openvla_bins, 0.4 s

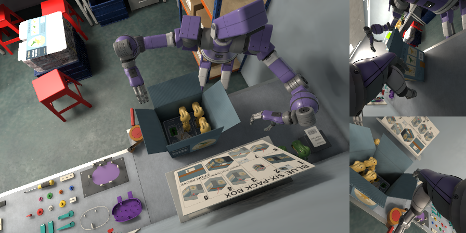R -172 -138 1018, 4 49 87, 39 79 -47, 96, tips 15 -36 106, 21 130 107, 4 130 109, -13 131 104. L 448 44 1036, -27 58 77, 81 57 -15, 62, tips 15 -8 124, 21 -85 126, 3 -85 125, -12 -86 121. Base. Camera 2097, -8 -34 -94

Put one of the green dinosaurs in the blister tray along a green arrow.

128 128 128 128 128 128 255 128 128 128 128 128 128 128 128 128 128 128 128 154 138 132 144 115 97 207 128 134 128 128 122 128 128 122 128 128 122 127 128 128 128
